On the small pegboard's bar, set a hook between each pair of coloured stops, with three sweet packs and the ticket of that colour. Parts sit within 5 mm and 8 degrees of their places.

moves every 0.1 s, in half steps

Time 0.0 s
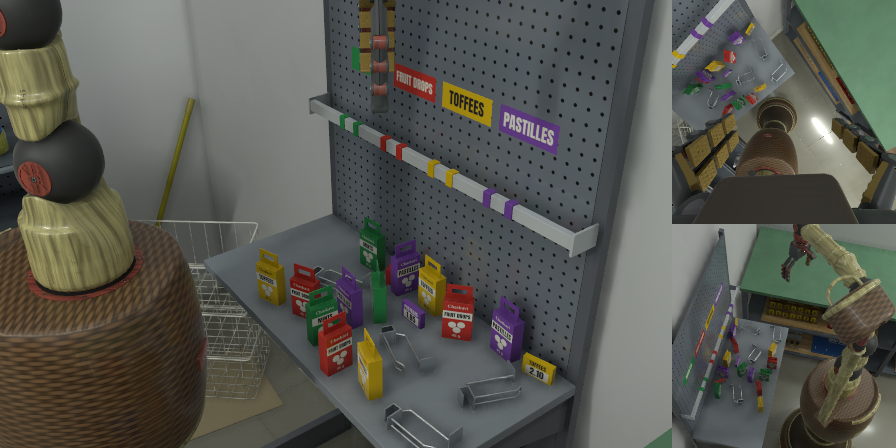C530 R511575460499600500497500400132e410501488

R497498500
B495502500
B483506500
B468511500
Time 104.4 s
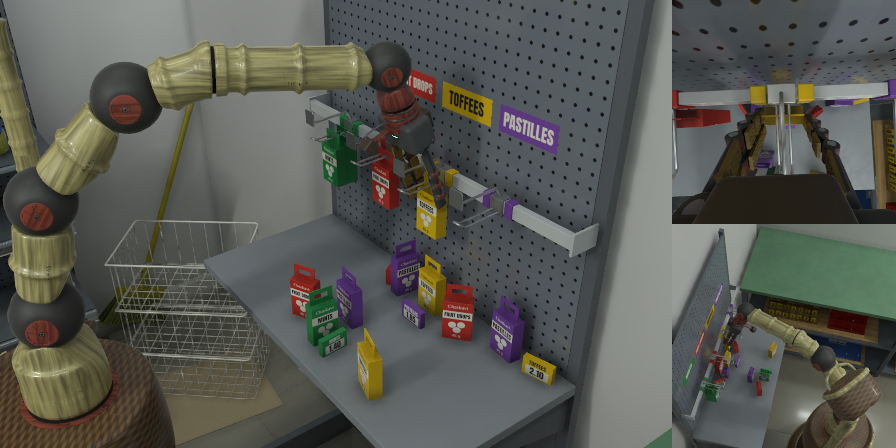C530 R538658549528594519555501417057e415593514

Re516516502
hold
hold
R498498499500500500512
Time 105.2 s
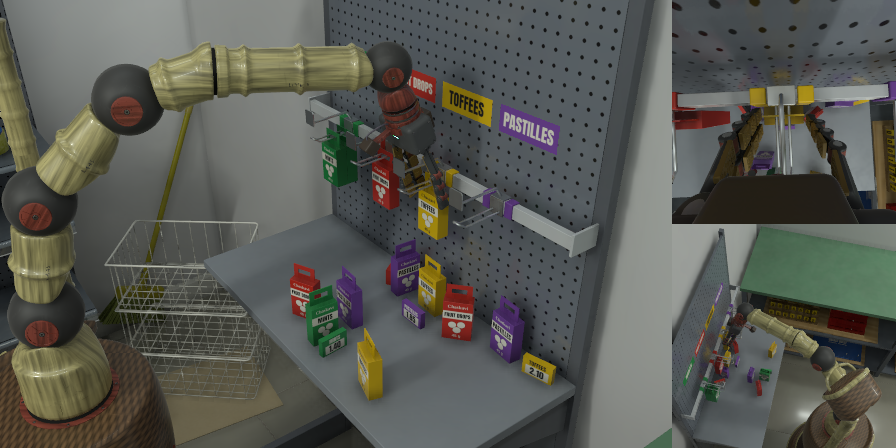C530 R538658549528594519555501417069e415594514

hold
R497494498
R494484495
R489470492
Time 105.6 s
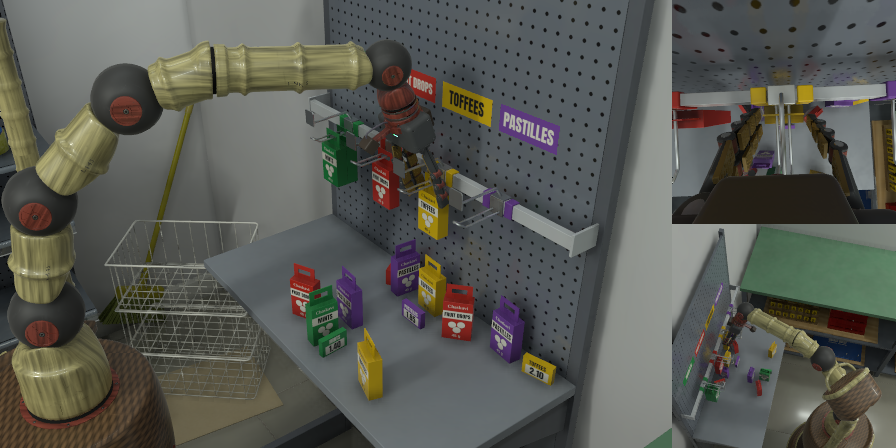C530 R537656549528594519555501417069e415594514

R486460489
R481460488501500498504
R472466484502500497500
R461476478504500495500
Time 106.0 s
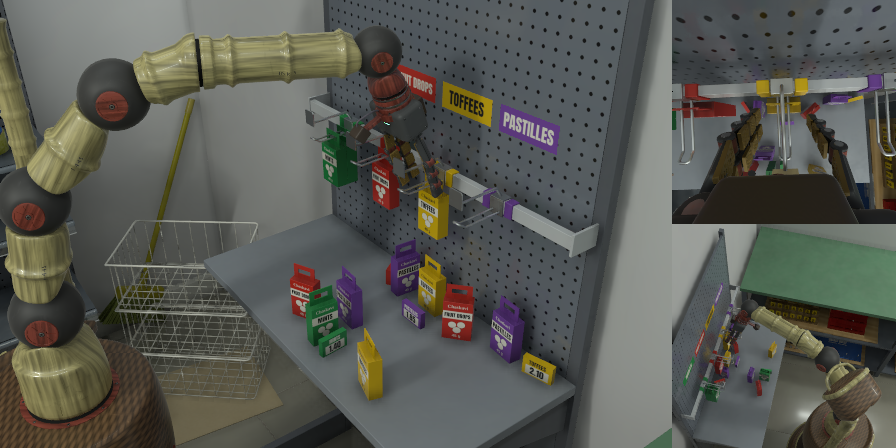C530 R533650546529593520555501417069e411591513

R454490475506502492500
R452506474506502492500
R457532475507502490500
R466558479507502490500
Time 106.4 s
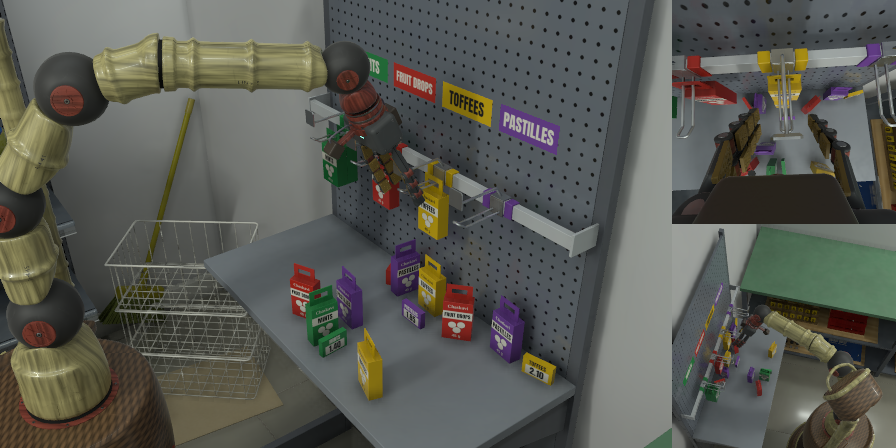C530 R524653541536590524554501416073e397587509

R475584486507502488500
R484594491507502488500
R491602496506502489500
R498602499506500489500
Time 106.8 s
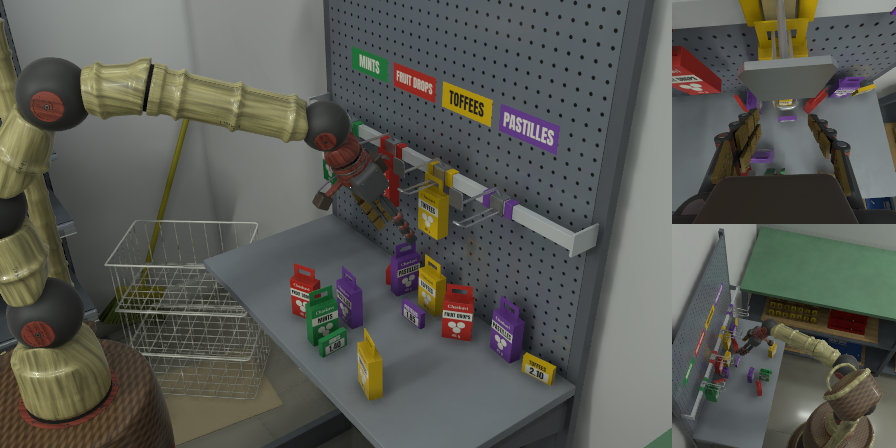C530 R522674540544586528553501415073e391589507

R508598509504500491500
R518588516504502491500
R528566526505504494500
R534546528
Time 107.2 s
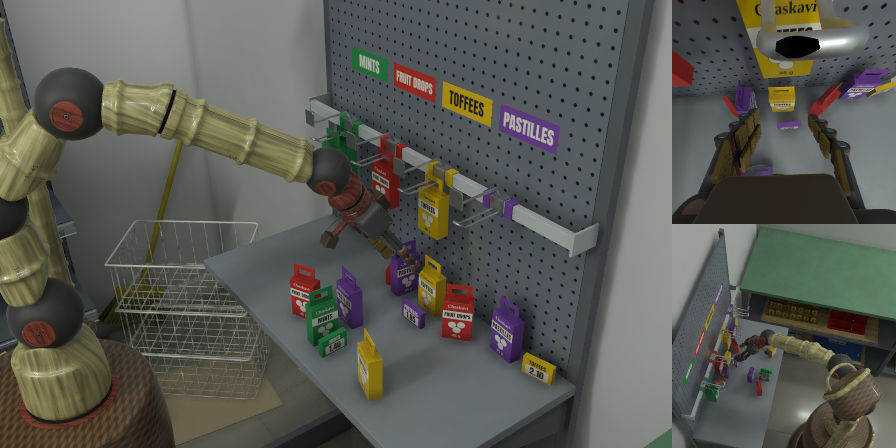C530 R527691544548582530552501414073e396593508

R531522526501502498500
R523508520
R510498510
hold
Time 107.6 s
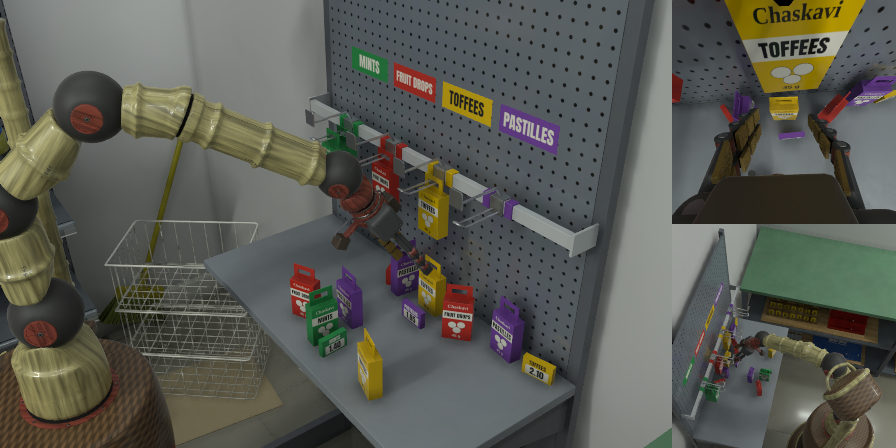C530 R531694548549582529551500414073e402595510

hold
hold
hold
R506508502
R512520507
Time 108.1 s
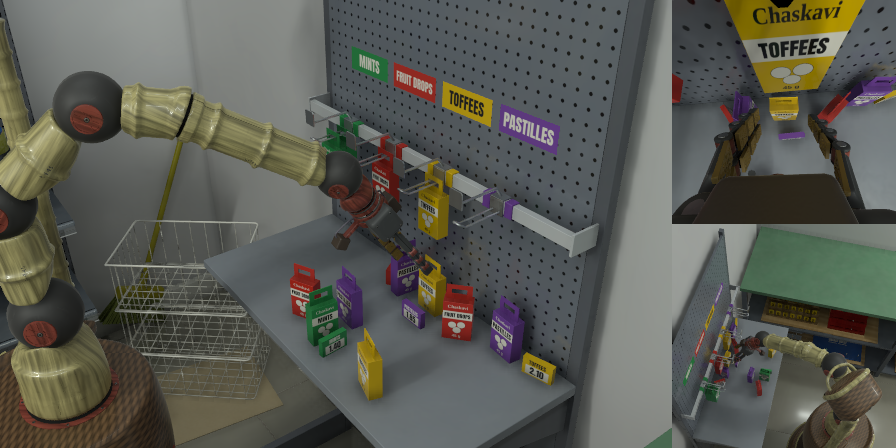C530 R531694548549582530551500414073e402596510

R520532510500502500500
R522536511
R520536513
R519532512500500500482
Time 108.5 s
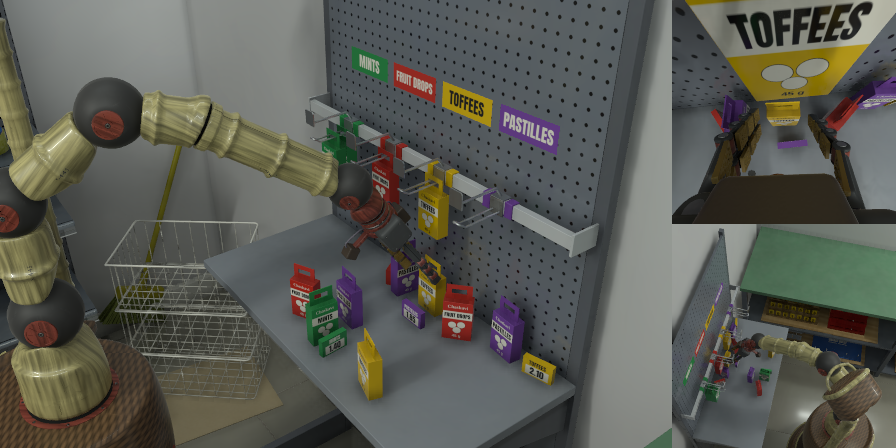C530 R536702551549582529550501414073e409599512

R516526509
R512520507
hold
R500500500
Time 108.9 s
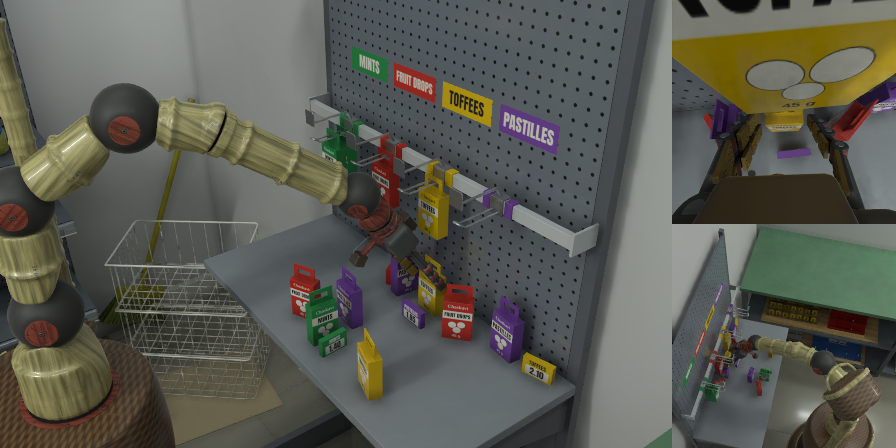C530 R539707553548583529550500414067e413602514

R497496498501500498500
hold
hold
hold
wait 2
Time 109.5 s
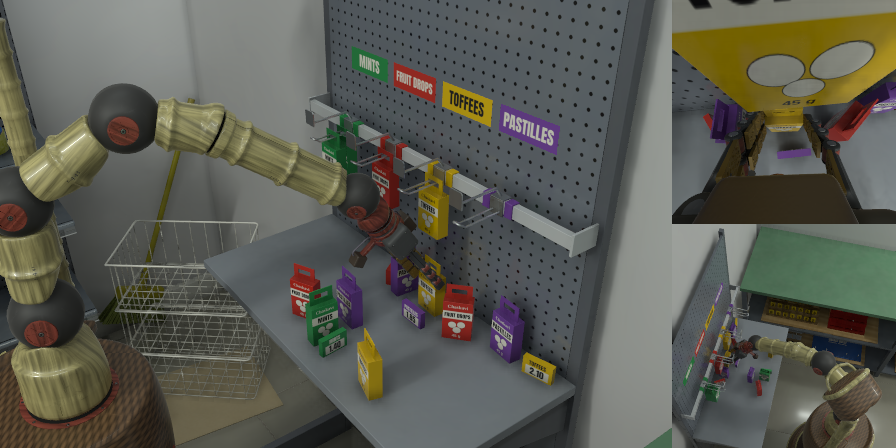C530 R539707552549582529550500414057e413602513

R492486494
R484472488
R478460486502498497500
R475456486508498493500
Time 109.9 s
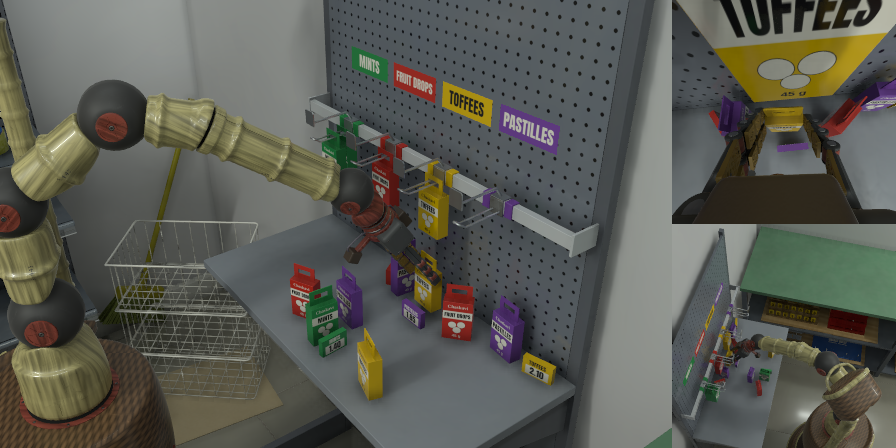C530 R536702551550581530551501414057e409600512

R470450487514496488500
R462438484519494485500
R453424477518494486500
R447414470514494488500
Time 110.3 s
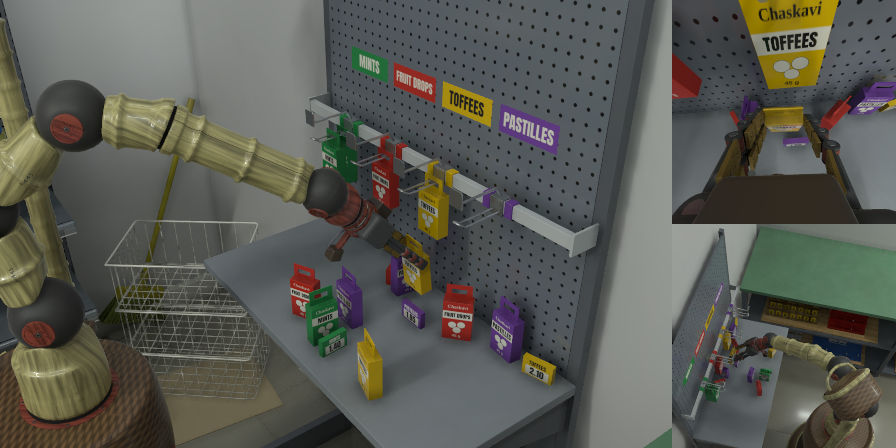C530 R528689547556572542554506416057e395598508

R442410464
R440408460499498502500
R446404459491498508500
R457402460486500512500
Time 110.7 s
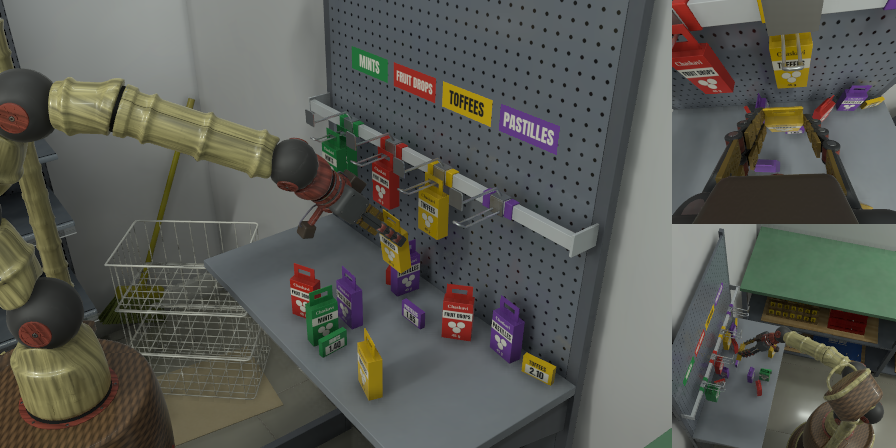C530 R517670539555573542556505417057e379592505

R479406469484500515500
R497416478484500515500
R511438486485500514500
R513458492488500509500
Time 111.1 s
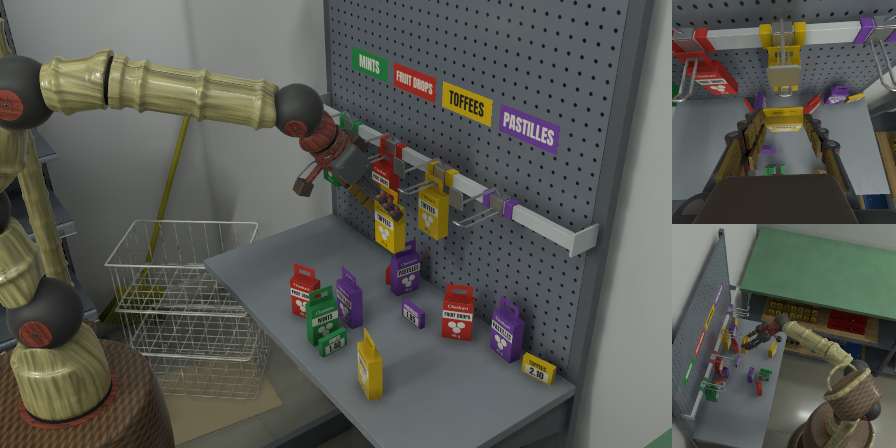C530 R516656535548581533556501417057e379587505

R508478496
R500488497499500502500
hold
hold
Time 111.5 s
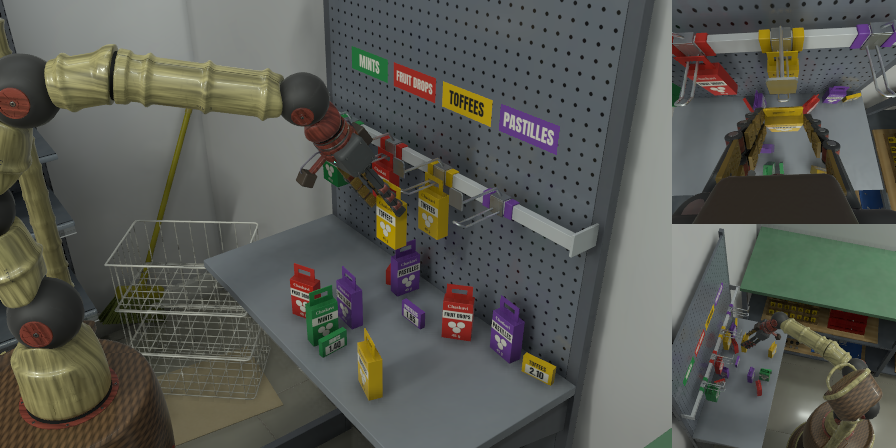C530 R517654535546583532556501417057e381586505

R506500502
R514502508
R519506512
R520506513
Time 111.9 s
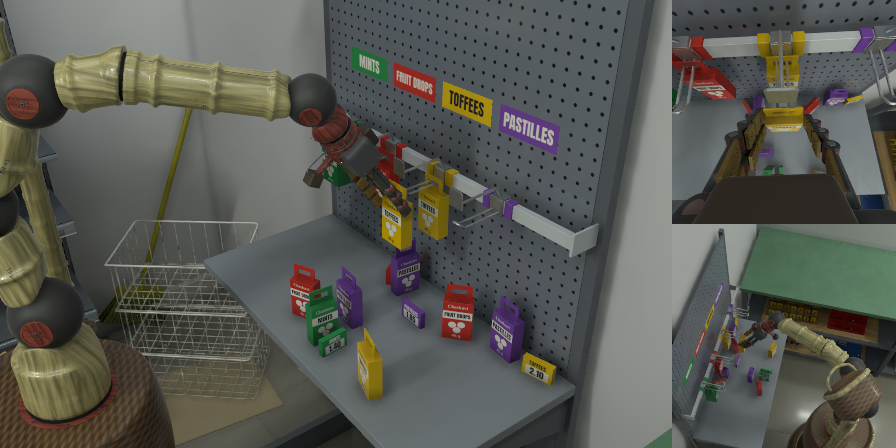C530 R520655537546583532556501417057e383587505

R519506512
R520506513500502497500
R522504514
R524502515
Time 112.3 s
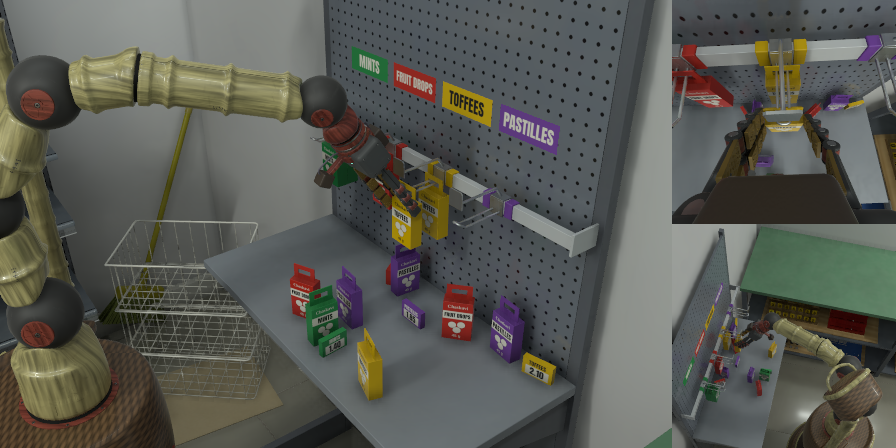C530 R525657541547582531555500417057e388588506

R528498516
R532496517
R526498515
R517500510
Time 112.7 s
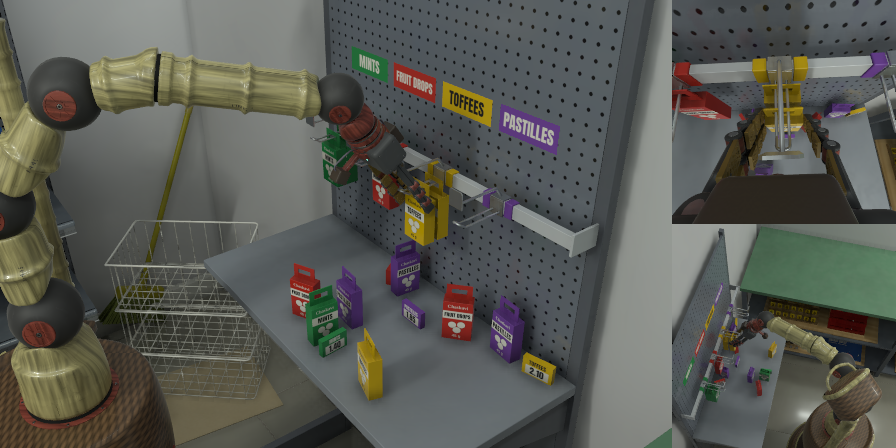C530 R531658544547583531555500417057e395589508

Re516516502
hold
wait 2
R498496499
hold
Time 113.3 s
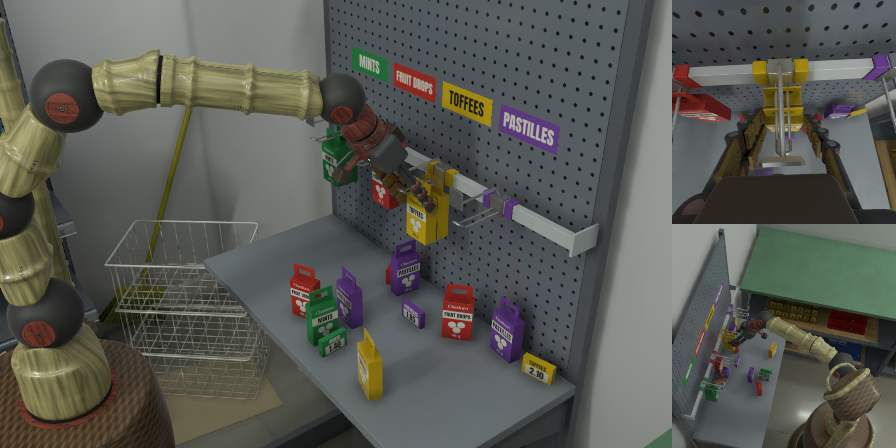C530 R532658545547582531555500417057e395590508

R498496499500500500512
hold
hold
R497496498
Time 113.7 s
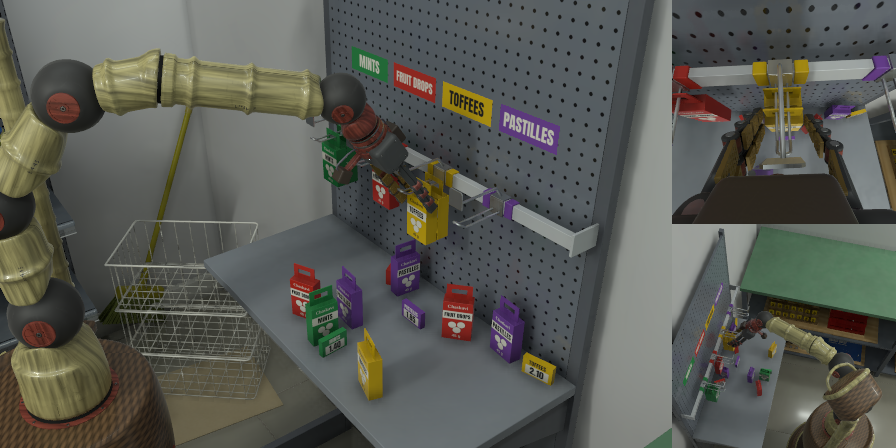C530 R532658545547582531555500417066e396590508

hold
hold
R494490495
R487478490
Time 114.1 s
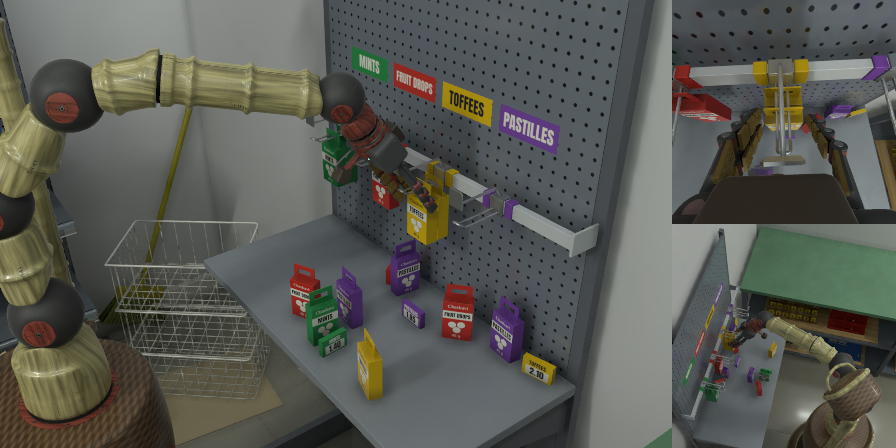C530 R531657544547582531555500417069e395590508

R479466484500498500504
R473460482
R467468475503496500500
R455480466504492498500
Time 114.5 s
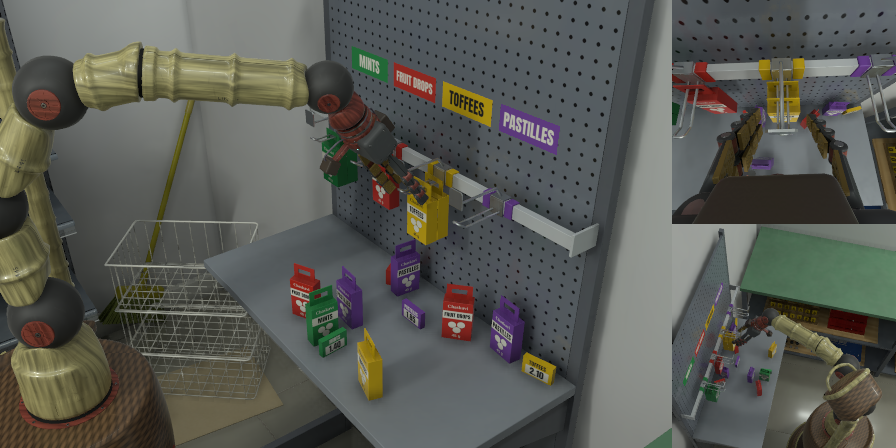C530 R526651540547582533557501418070e390588507

R455496456504488498500
R459512454504484498500
R479538451504478501500
R503564450504472501500
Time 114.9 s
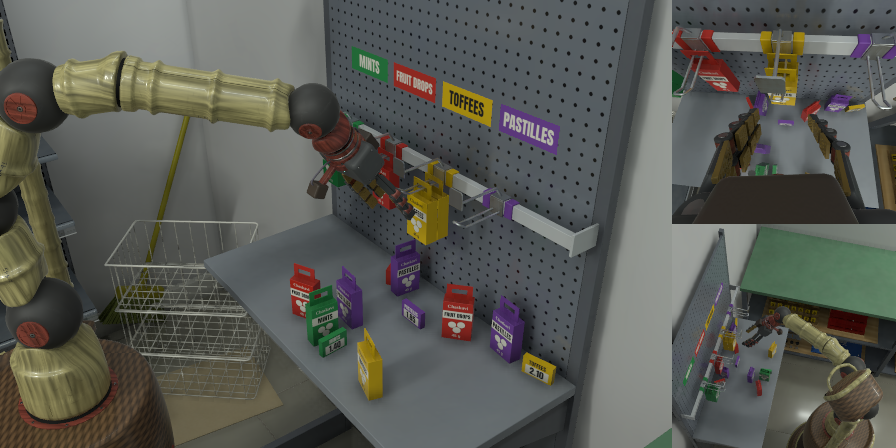C530 R519655531543580542568503426073e385588504

R524580448506468502500
R536588449506466502500
R542588454506466499500
R547586461507466498500
